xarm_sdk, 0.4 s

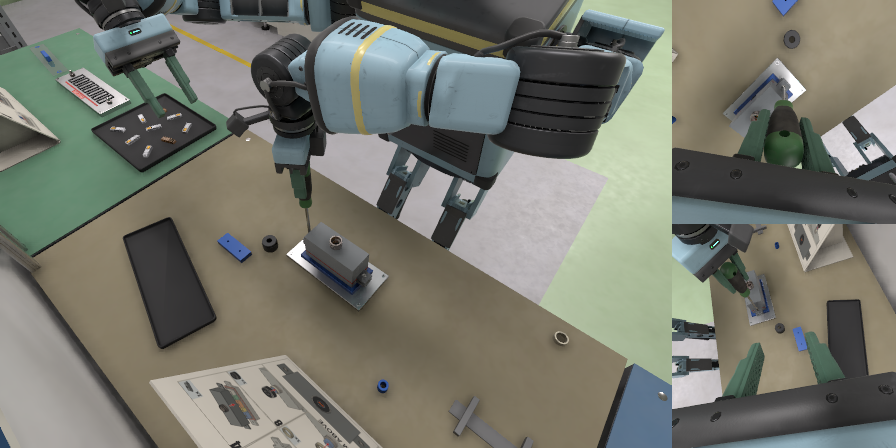R 503 -260 1166, 6 66 -75, 100 -9 1, 49. L 428 -52 1053, -1 1 -100, -83 -55 0, 33. Base. Camera 731 288 1504, -47 -41 -78, -65 76 -1
right.set_servo_cartesian([502.9, -260.4, 1165.7, 179.3, -41.2, 85.5])
right.set_gripper_position(375)
left.set_servo_cartesian([428.0, -52.1, 1053.2, 179.9, 0.9, -56.5])
left.set_gripper_position(253)
base.move(0.0, 0.0, 0.0)

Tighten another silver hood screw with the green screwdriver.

right.set_servo_cartesian([503.3, -260.6, 1165.9, 179.4, -41.2, 85.5])
left.set_servo_cartesian([426.9, -53.2, 1052.1, 179.4, -0.1, -111.2])
left.set_gripper_position(3)
base.move(0.2, -0.1, 0.0)
